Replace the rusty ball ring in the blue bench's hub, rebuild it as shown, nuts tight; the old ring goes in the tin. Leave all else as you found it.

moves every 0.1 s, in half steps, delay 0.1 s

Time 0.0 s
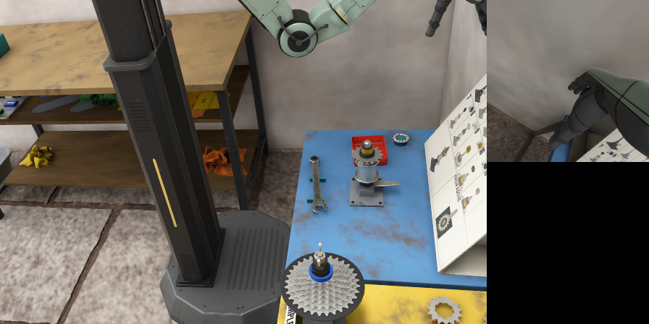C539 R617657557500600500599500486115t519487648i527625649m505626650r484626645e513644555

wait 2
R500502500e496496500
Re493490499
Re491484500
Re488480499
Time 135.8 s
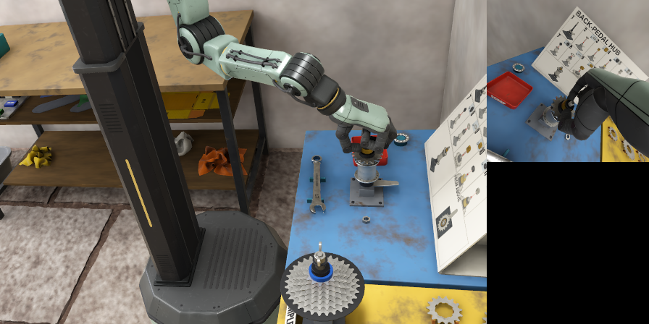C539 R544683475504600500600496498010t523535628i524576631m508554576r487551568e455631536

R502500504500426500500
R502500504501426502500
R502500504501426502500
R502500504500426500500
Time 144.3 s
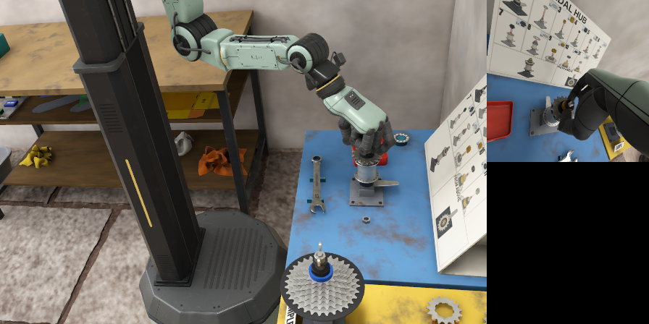C539 R543683475503600498581496441010t522535629i524576630m508554576r487552568e450633546

R503500501500446500500
R503500501500444500500
R503500501500440500500
R503500501501436502500
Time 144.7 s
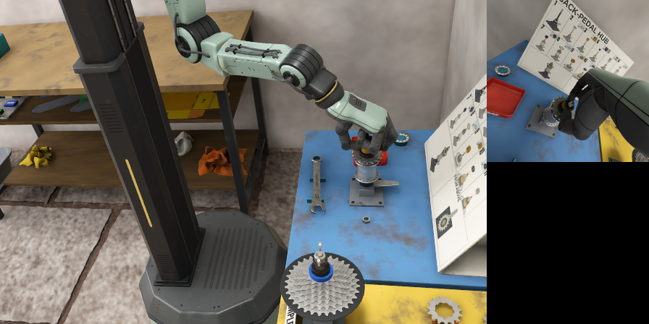C539 R543683475504600498596496474010t522535629i524575630m508554576r487552568e452632541

R503500501501432502500
R503500501502428499500
R501500502502426499500
R502500504501424502500
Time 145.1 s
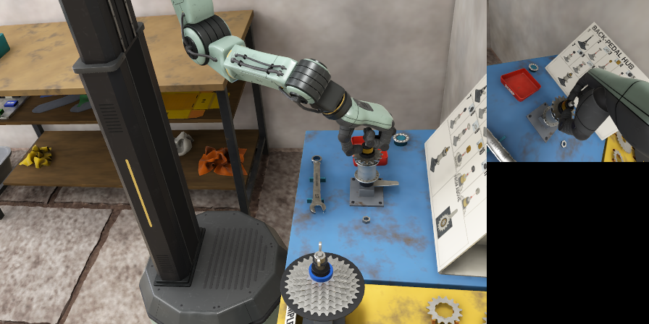C539 R544683475504600501597496525010t522535629i524575630m508554576r487552568e460628529

R502500504501424502500
R502500504501426502500
R502500504500426500500
R502500504500428500500
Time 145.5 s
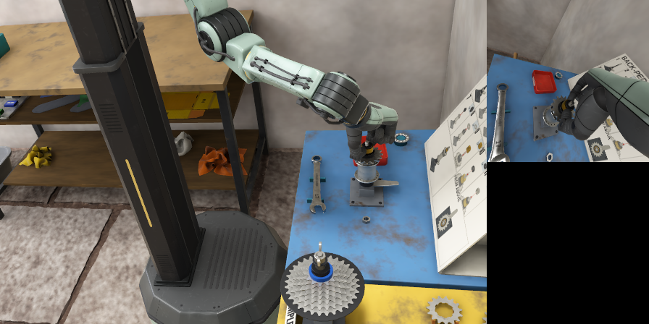C539 R544683475503600503562496578010t522535629i524575630m508554576r487552568e475616511

R500500504501430502500
R500500504501432502500
R499500503500438500500
R499500503498448501500
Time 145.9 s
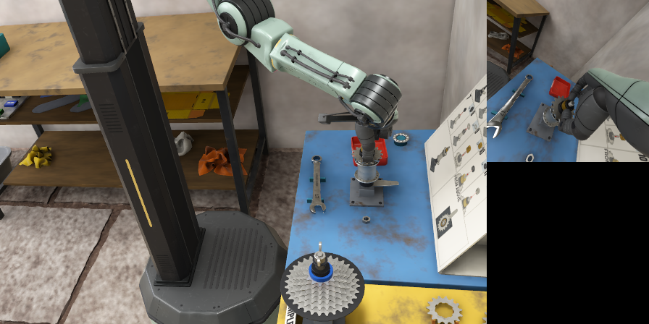C539 R544683476501600504519495598010t522535629i524575630m508554576r487552568e487605503

R499500503498462501500
R499500503498474501500
R499500503500486500500
hold
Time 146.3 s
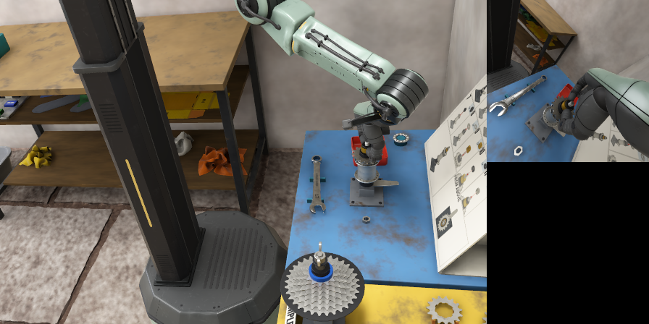C539 R544683476500600504487496599011t522535629i524575630m508554576r487552568e497593499

hold
R498500501498504501500t502509496i502491496
R498500501498506501500t501504499i501496499
R500500500500512500500t500499500i499500500
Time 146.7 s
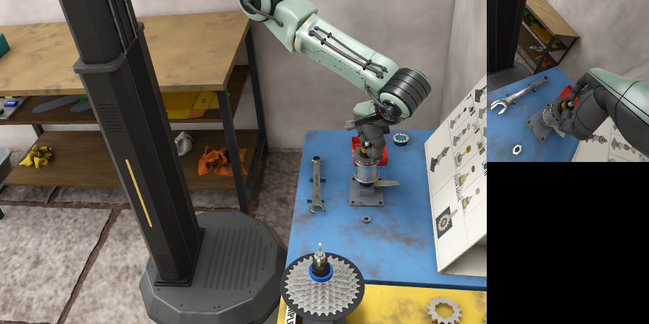C539 R544683476500600504487496599011t522535629i524575630m508554576r487552568e497593499

R500500500500520500500i500501500
R500502500500532500500
R500502500500542500500t500499499i500501499
R497502499500554500500t500497500i499502500
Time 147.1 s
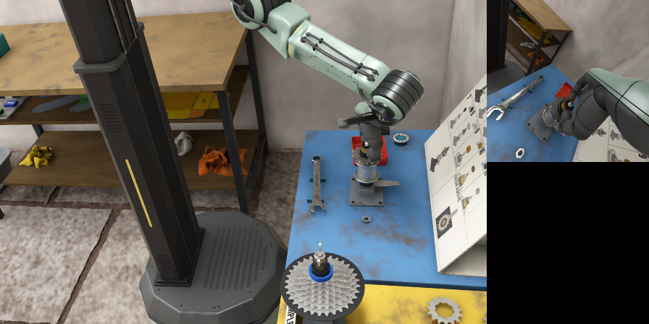C539 R545683476500600504505496600013t522534629i524577631m508554576r487552568e490601502

R497502499500562500500t501495500i499504499
R496500497499570498500t501496500i500503500
R499500498499574498500t501499500i500503500m500499503r500499502
R499500498500576500500t500502500m500499507r500498506
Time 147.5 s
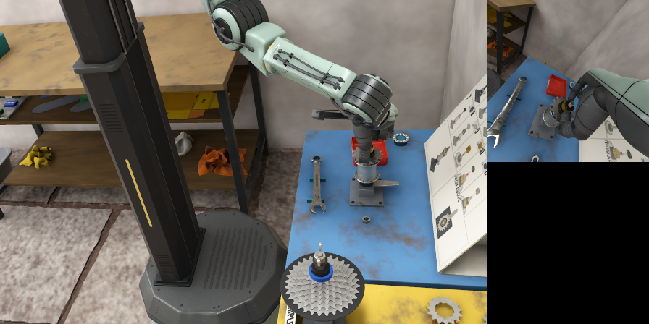C539 R544683476501600504545496589019t522529629i523580630m508554576r487552568e479613508

R499500498499576498500r500499506
R499500498499576498500m500500507r500499507
R497500499499576498500m500500507r500499506
R497500499499576498500r500498505
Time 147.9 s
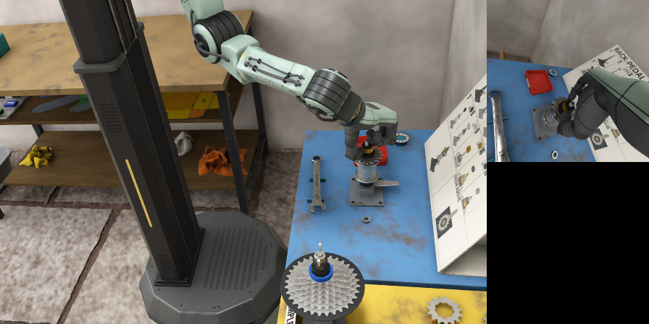C539 R544683475503600502586496551017t522531629i523582630m508553583r487550574e466624521

R497500499499576498500m499500504
R497500499499572498500
R497500499497566499500m500500501
R500500500498562501500
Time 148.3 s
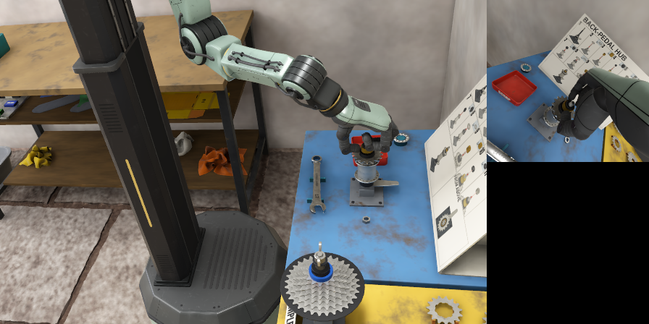C539 R543683475504600500599496491017t522531629i523582630m508553589r487548579e453632539

R500500500498560501500
R498500501497556499500
R498500501497554499500
R500498500499552498500
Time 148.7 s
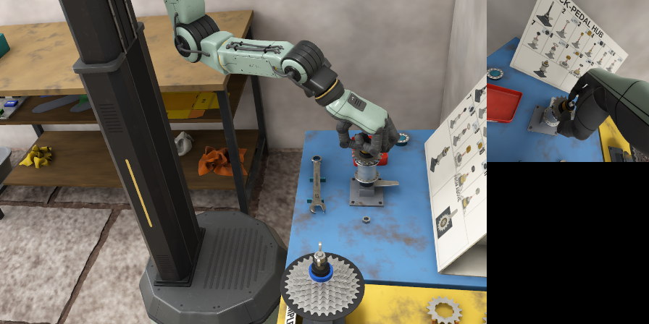C539 R543683475503600498586496449017t522531629i523582630m508553590r487548579e449633546

R500500500500550500500
R500500500498552501500
R500500500498554501500
R499500503500554500500
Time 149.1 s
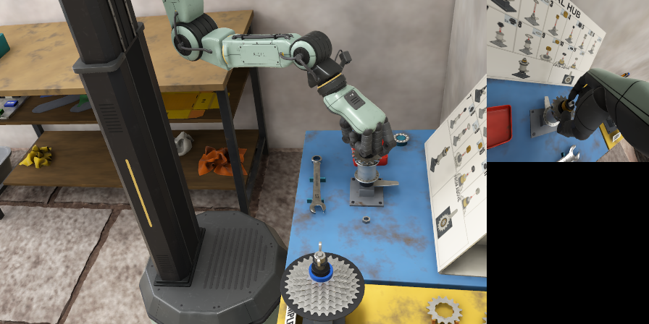C539 R543683475503600497563496422017t522531629i523582630m508553590r487548579e449634548

R499500503500556500500
R499500503500560500500
R501500502501564502500
R501500502501570502500
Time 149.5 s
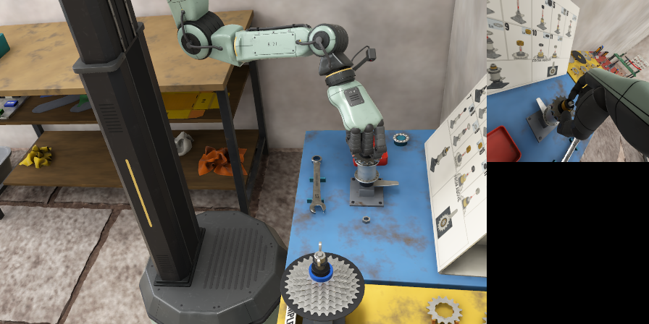C539 R542683475502600496524496403017t522531629i523582630m508553590r487548579e454633547

R501500502501574502500
R501500502501574502500
R502500504501574502500
R501500502501576502500
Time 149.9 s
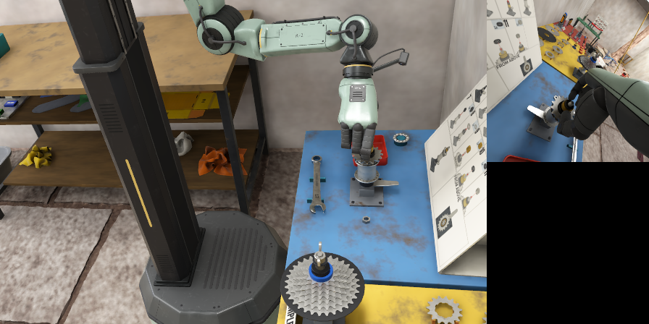C539 R542683476499600496463496407017t522531629i523582630m508553590r487548579e473627541

R501500502501576502500
R502500504503574501500
R504500503503570501500
R503498501503560501500
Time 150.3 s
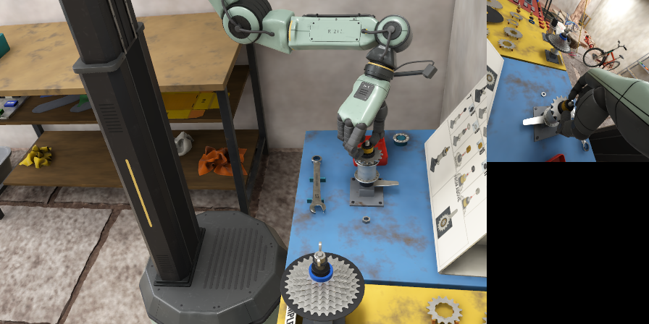C539 R543683476498600496419496442017t522531629i523582630m508553590r487548579e490617533

R500498500503546501500
R498500501503532501500
R498500501503518501500
R500498500502508499500
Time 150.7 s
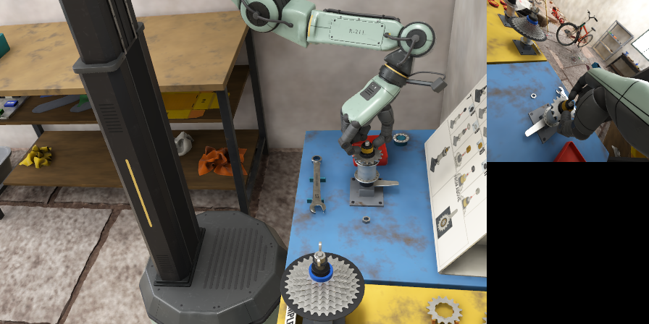C539 R543683477496600498405496470017t522531629i523582630m508553590r487548579e497611528

hold
hold
hold
Rt500503500i500497500
R500500500500498500500t500505500i500495500
